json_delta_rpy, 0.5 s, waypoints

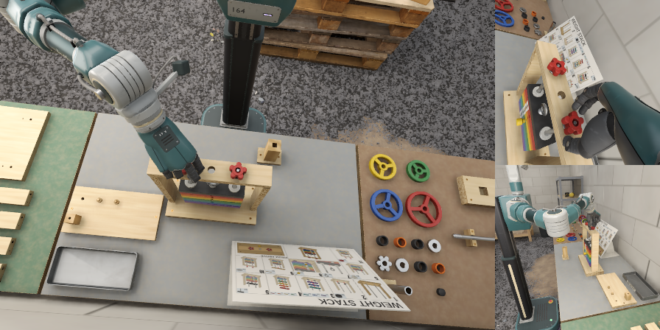R 518 -100 360, 1 0 -100, 67 74 1, 45, tips 15 17 124, 24 76 125, 6 77 126, -10 40 66, -22 39 59. Base. Camera 719 -1 933, -35 7 -93, -8 99 10

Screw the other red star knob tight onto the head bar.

{"arm": {"position": {"x": -0.1, "y": 0.3, "z": -1.9}, "rotation": {"roll": 0.1, "pitch": 0.1, "yaw": 24.7}, "thumb": {"thumb_x": 0.0, "thumb_y": -0.3, "thumb_z": 0.0}, "index": {"index_x": 0.0, "index_y": 0.1, "index_z": 0.0}, "middle": {"middle_x": -0.5, "middle_y": 0.5, "middle_z": 0.0}, "ring": {"ring_x": -0.1, "ring_y": -0.1, "ring_z": -0.7}, "little": {"little_x": 0.2, "little_y": 0.0, "little_z": 0.0}}, "base": {"forward": 0.0, "left": -0.1, "turn_left": 0.0}}
